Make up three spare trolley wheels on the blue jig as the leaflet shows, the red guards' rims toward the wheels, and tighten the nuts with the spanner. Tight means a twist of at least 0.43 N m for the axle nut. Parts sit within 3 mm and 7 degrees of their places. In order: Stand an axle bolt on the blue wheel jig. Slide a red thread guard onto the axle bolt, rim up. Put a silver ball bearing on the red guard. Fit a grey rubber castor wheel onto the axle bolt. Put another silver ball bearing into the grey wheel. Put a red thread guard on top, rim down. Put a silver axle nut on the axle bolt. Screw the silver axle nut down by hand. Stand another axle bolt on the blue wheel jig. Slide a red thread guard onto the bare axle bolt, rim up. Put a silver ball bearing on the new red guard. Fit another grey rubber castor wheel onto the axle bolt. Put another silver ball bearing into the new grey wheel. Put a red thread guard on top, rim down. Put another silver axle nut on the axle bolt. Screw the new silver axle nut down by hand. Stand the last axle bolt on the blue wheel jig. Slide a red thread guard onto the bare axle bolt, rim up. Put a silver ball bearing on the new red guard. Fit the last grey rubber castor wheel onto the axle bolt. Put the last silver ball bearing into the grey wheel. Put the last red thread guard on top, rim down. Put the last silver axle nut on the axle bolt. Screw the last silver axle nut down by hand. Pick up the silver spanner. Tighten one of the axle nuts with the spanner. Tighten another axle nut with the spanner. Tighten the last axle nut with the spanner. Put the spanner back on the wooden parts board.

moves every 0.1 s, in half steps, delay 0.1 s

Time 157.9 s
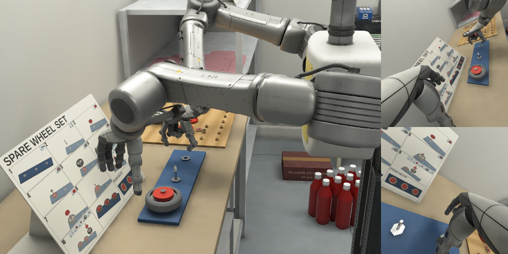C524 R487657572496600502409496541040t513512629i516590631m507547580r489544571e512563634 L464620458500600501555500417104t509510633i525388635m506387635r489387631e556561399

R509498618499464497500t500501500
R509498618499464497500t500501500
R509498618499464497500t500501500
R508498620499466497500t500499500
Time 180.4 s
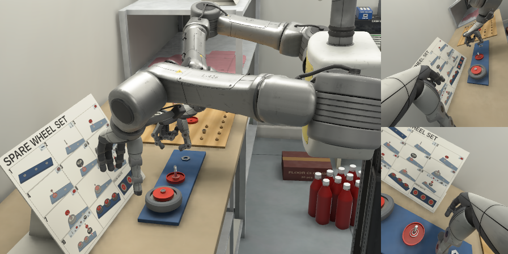C524 R481654563492599486403495522026t515522623i517580624m507547580r489544571e515574646 L464619458500600500555500417104t509510633i525388635m506387635r489387631e556562399

R481492611505506496500
R481494611507506497500
R481496611507508497500
R481498611506508499500
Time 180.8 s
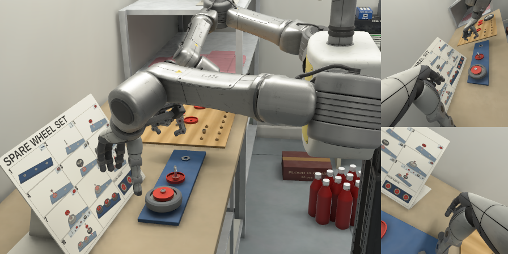C524 R477653586493599490404496526026t515522623i517580624m507547580r489544571e527571662 L464620457500600501555500417104t509510633i525388635m506387635r489387631e556562399

R480498612504508498500
R482500613505506496500e560490556
R483500612507506497500e557490549
R481498611506508499500e554492543
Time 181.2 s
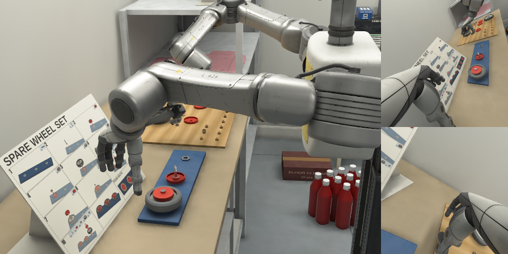C524 R473653609495600493405497531026t515522623i517580624m507547580r489544571e539569675 L464619458500600500555500417104t509510633i525388635m506387635r489387631e556561399

R481498611506508499500
R481498611504508498500
R481498611505506496500
R481498611506506499500
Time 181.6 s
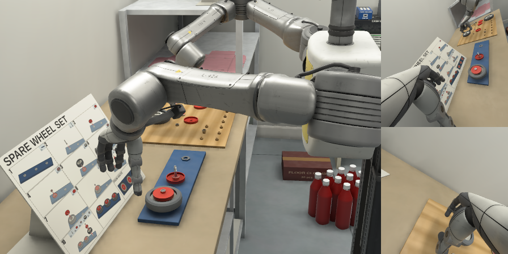C524 R469653632497600497407499536026t515522623i517580624m507547580r489544571e550569682 L464620458500600500555500417104t509510633i525388635m506387635r489387631e556561399

R481500611506506499500
R483504607506508499500
R483510595
R488516577
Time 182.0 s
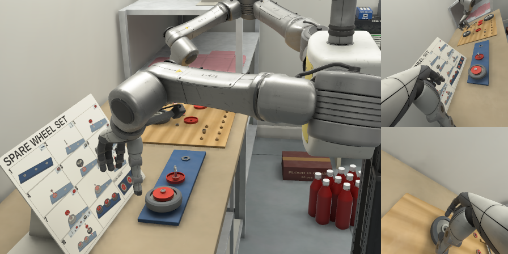C524 R465654653499600500408499539026t515522623i517580624m507547580r489544571e558570687 L464619458500600500555500417104t509510633i525388635m506387635r489387631e556561399

R494518548
R498518522
R501512506
R500504500
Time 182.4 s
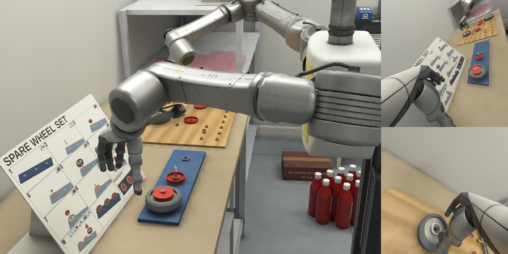C524 R464658660498600500408498539026t515522623i517580624m507547580r489544571e559572688 L464619458500600500555500417104t509510633i525388635m506387635r489387631e556561399

Re491496495
R502500501
hold
hold
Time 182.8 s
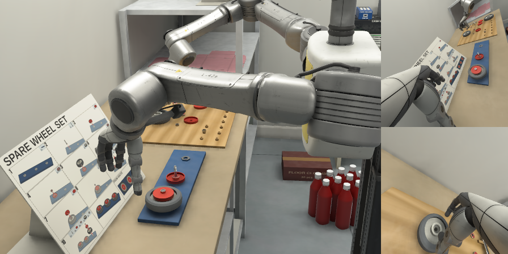C524 R464658660498600500408498539026t515522623i517580624m507547580r489544571e558572687 L464619458500600500555500417104t509510633i525388635m506387635r489387631e556561399

R503498499
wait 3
R503512499
R503526499
R502542501
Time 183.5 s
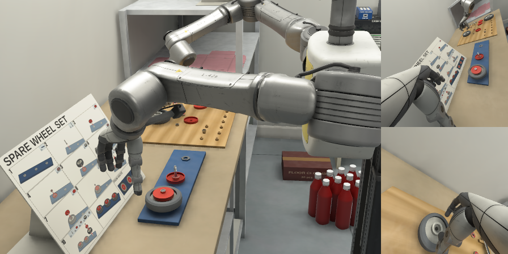C524 R464661660498600501408498539026t515522623i517580624m507547580r489544571e558573687 L465619458500600500555500417104t509510633i525388635m506387635r489387631e556561399

R502546501500500500500
R502540501
R502524501
R503512499
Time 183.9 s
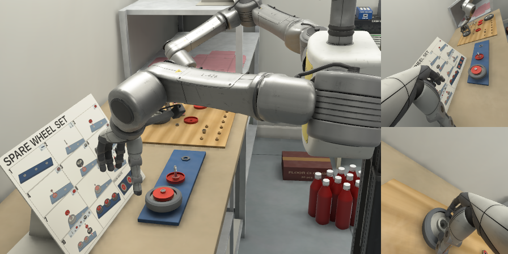C524 R464668660498600500408498540025t515522622i517580624m507547580r489544571e556576687 L464619458500600500555500417104t509510633i525388635m506387635r489387631e556561399

Ri499500500
hold
hold
Rt500504501i500497500
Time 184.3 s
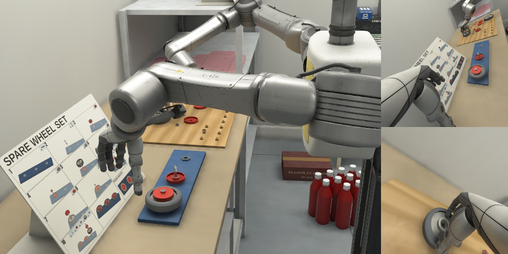C524 R464668660499600500408499539025t515522622i517579623m507547580r489544571e555577687 L465620458500600500555500417104t509510633i525388635m506387635r489387631e556562399

Rt501507500i501493500
Rt502511500i501490500
Rt502510500i501490500
Rt500502500i501497499
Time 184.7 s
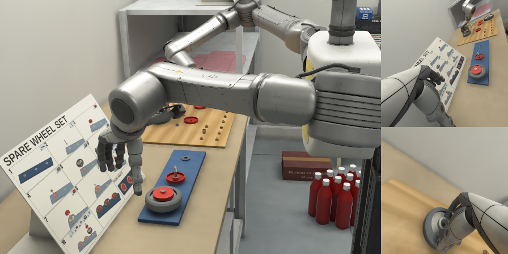C524 R464669660499600500408499540015t516528622i517573624m507547580r489544571e555577687 L464620458500600500555500417104t509510633i525388635m506387635r489387631e556562399

Rt500506498i501493496m500500497r500500497
Rt500510496i502489494
Rt501510497m500500496r500500497
Rt501512497i502488496m500500497r500500497
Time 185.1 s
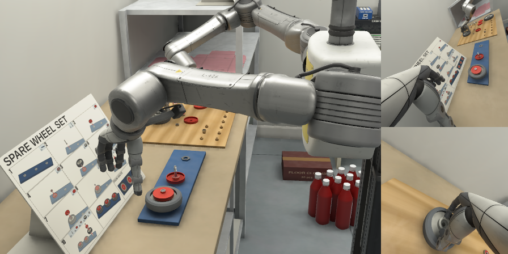C524 R464669660499600500408499540015t516528621i518572623m507547576r489544568e555577687 L464619458500600500555500417104t509510633i525388635m506387635r489387631e556562399

Rt501512498m500500497r500500497
Rt501512498m500500497r500501497
Rt501512498m500500497r500501497
Rt501512497m500500497r500501497
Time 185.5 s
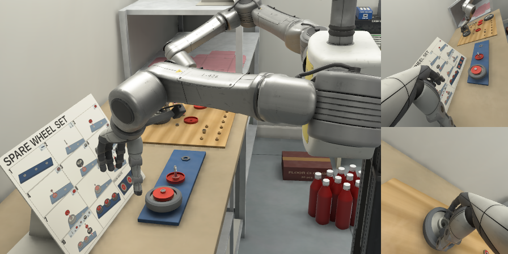C524 R464669660499600500408499540015t516529621i518572623m507547572r489545564e555577687 L465619458500600500555500417104t509510633i525388635m506387635r489387631e556562399

R503498502t501512497m500500497r500501497
R503488502t501512497m500500497
R505478489t501512498m500501498r500501498
R508472468t501512497m500501498r500501499
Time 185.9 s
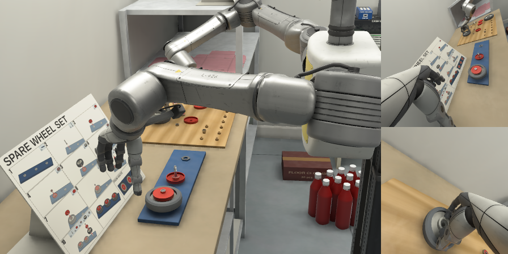C524 R464667659499600500408499540015t516529622i518572623m507548569r489546561e556576687 L464620458500600500555500417104t509510633i525388635m506387635r489387631e556562399

R514476443500498500500t501512497
R516486421501496498500t501512497
R516494409501496498500t501512497e457494474
R518496406499496497500t501512497
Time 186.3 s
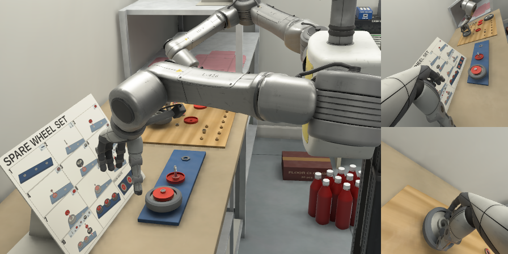C524 R466664645499600501407499538015t516529622i518572623m507548567r489546560e551574684 L465619458500600500555500417104t509510633i525388635m506387635r489387631e556562399

R518496406499494497500t501512497
R521498405t501512497
R521498405501496498500t501512496
R521498405499496497500t501512496
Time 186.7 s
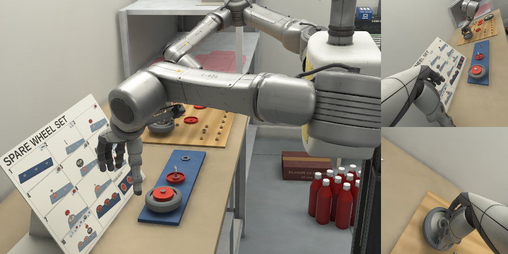C524 R470664625500600501406500535015t516529622i518572623m507548567r489546560e542574678 L464619458500600500555500417104t509510633i525388635m506387635r489387631e556562399

R518498406499494497500t501512496
R518498406499494497500t501512497
R518498406t501512497e441500443
R520498407498494499500t501512497
